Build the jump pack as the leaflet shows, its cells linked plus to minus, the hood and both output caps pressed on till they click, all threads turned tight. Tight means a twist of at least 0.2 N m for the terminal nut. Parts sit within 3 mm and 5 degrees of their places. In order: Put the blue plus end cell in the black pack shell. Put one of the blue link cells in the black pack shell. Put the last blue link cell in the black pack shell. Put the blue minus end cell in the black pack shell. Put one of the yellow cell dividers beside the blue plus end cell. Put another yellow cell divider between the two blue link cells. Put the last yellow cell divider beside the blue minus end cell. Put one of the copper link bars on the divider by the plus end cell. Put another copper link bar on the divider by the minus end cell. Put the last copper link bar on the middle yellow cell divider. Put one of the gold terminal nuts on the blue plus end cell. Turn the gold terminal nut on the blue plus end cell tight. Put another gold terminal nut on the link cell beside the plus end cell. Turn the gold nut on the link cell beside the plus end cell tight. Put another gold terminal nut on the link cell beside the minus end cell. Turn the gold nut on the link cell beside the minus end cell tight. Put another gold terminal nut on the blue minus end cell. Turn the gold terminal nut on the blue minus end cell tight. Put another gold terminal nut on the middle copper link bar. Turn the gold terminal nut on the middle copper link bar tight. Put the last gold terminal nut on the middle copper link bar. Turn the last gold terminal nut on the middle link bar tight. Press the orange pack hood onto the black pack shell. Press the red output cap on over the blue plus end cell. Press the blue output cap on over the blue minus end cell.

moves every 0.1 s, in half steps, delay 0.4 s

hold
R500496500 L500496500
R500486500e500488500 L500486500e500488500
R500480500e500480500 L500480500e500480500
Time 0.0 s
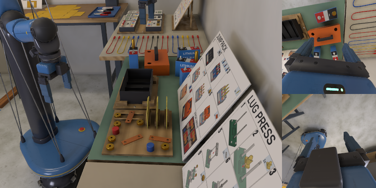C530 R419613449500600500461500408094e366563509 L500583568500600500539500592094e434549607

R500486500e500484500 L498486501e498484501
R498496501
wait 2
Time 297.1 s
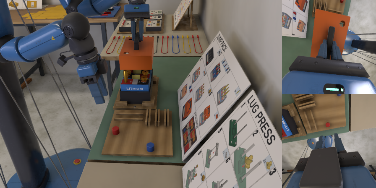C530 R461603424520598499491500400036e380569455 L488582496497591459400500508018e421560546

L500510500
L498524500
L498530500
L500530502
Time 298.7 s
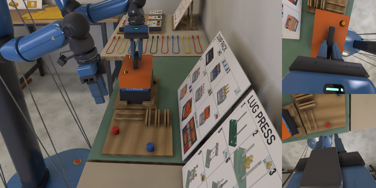C530 R462603424520598499491500400036e380569455 L487601495497591459400500508018e416562547

L500508500
L500508500
L498508500
L498510500
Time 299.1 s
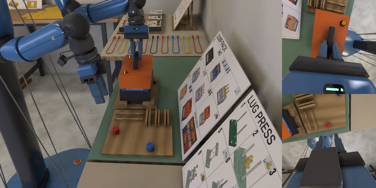C530 R462603424520598499491500400036e380569455 L487601495497591459400500508018e416563547

L500510500
L500512500
L500516500500500500500
L500522500
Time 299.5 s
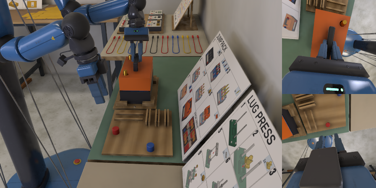C530 R462603424520598499491500400036e380569455 L487604495497591459400500508018e416563548

L500526500
L502530502
hold
L504502501
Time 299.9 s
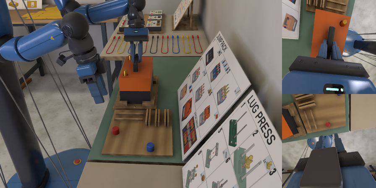C530 R461603424520598499491500400036e380569455 L487604495497591459400501508018e416563548

hold
hold
hold
hold
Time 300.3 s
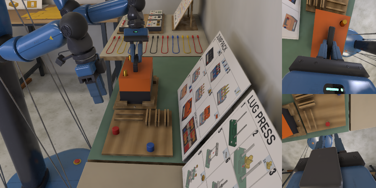C530 R461603424520598499491500400036e379569455 L487604495497591459400501509018e416562548

hold
L502498502
L502496502502500502500
hold
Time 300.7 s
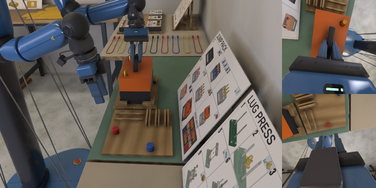C530 R461603424520598499491500400036e380569455 L487604495497591459400500509018e415563548

hold
L502500502502502500514
L502502502
hold
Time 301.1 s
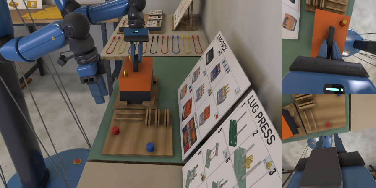C530 R462603424519598499491500400036e380569455 L487604495496591459400500508018e415563548

hold
hold
L500500502500500500500
hold
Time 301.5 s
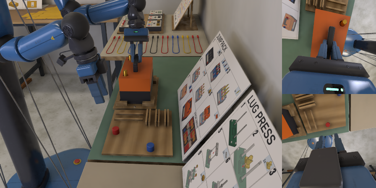C530 R461603424520598499491500400036e380569455 L487604495497591459400500509018e416563548

L498500500
hold
R500500500
hold
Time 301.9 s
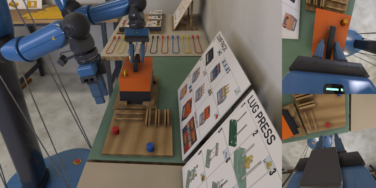C530 R462603424519598499491500400036e380569455 L487605495496591460400500509032e416563547

R502504500 L500496500
R506520501500506500500 L500474502
R511538502500512500500 L506454507
R517560503500520500500 L528460537
R523574501500524500500 L553480567
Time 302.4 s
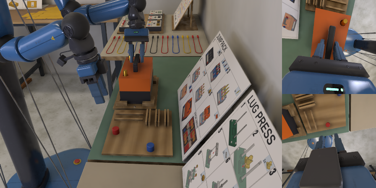C530 R461603424520598499491500400036e380569455 L487605495496591460400500509032e416563548

R523576501500524500500 L566496582
R521568502500522500500 L569506586
R515548503500516500500 L569510586
R509528502500508498500 L567510586
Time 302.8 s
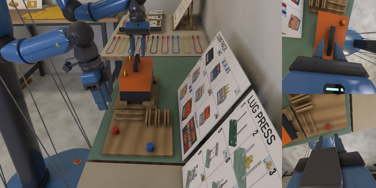C530 R464612424519598497482501402036e380569454 L490598499497591460400500509032e418562548

R502512500500504498500 L565510587
L565510585
L567510586
L567510586
